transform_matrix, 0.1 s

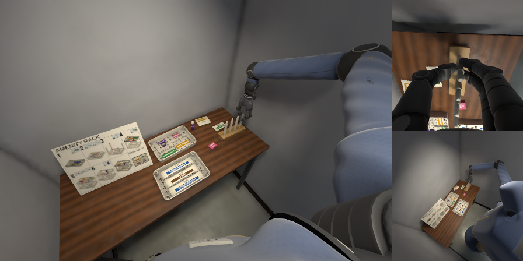R 835 -573 133, 1 0 -100, -97 -26 -1, 4, tips 0 -13 176, 15 12 178, -15 15 178. Base. Head -15 47. Camera 135 -31 865, 66 -18 -73, -27 -96 0
matrix: 0.257 -0.966 0.015 0.835 -0.966 -0.258 -0.003 -0.573 0.007 -0.013 -1.000 0.133; gripper: 0.004; thumb: 0.000 -0.013 0.176; index: 0.015 0.012 0.178; middle: -0.015 0.015 0.178
base: 0.000 0.000 0.000
head: -0.269 0.813

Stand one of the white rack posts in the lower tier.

matrix: 0.258 -0.966 0.013 0.835 -0.966 -0.258 -0.004 -0.573 0.007 -0.012 -1.000 0.140; gripper: 0.000; thumb: 0.000 -0.008 0.174; index: 0.015 0.009 0.177; middle: -0.015 0.010 0.176
head: -0.268 0.814
